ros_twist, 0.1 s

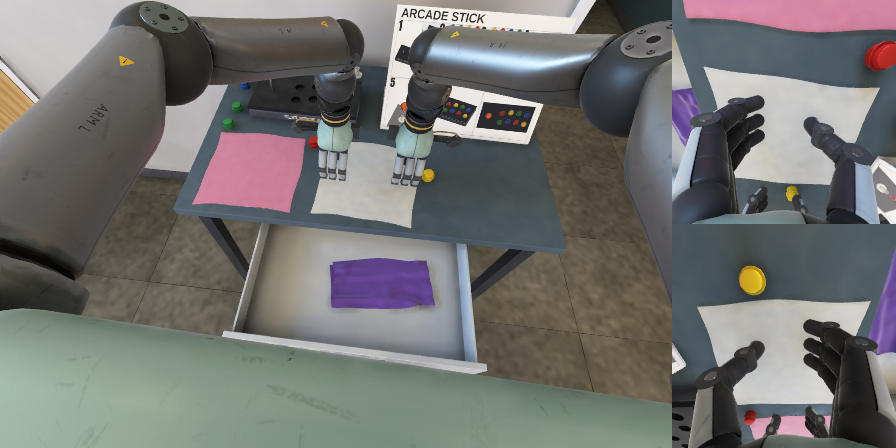R 647 -87 864, 1 1 -100, -100 0 -1, 45, tips 0 -32 145, 23 31 147, 0 31 147, -23 31 147. L 642 83 861, -1 0 -100, 100 -1 -1, 46, tips 0 33 145, 23 -31 147, 0 -31 147, -23 -31 147. Base. Head 8 60. Camera 123 9 1476, 49 7 -87, 14 -99 0

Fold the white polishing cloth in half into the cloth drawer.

right_twist: {linear: {x: -0.009, y: -0.012, z: -0.040}, angular: {x: 0.00, y: 0.00, z: -0.09}}
right_gripper: {position: 0.045}
right_thumb: {thumb_x: 0.000, thumb_y: 0.000, thumb_z: 0.000}
right_index: {index_x: 0.000, index_y: 0.000, index_z: 0.000}
right_middle: {middle_x: 0.000, middle_y: 0.000, middle_z: 0.000}
right_ring: {ring_x: 0.000, ring_y: 0.000, ring_z: 0.000}
left_twist: {linear: {x: 0.010, y: 0.002, z: -0.050}, angular: {x: 0.00, y: 0.00, z: -0.09}}
left_gripper: {position: 0.046}
left_thumb: {thumb_x: 0.000, thumb_y: 0.000, thumb_z: 0.000}
left_index: {index_x: 0.000, index_y: 0.000, index_z: 0.000}
left_middle: {middle_x: 0.000, middle_y: 0.000, middle_z: 0.000}
left_ring: {ring_x: 0.000, ring_y: 0.000, ring_z: 0.000}
cmd_vel: {linear: {x: 0.000, y: 0.000}, angular: {z: 0.00}}
head: {pan: 0.00, tilt: 0.00}
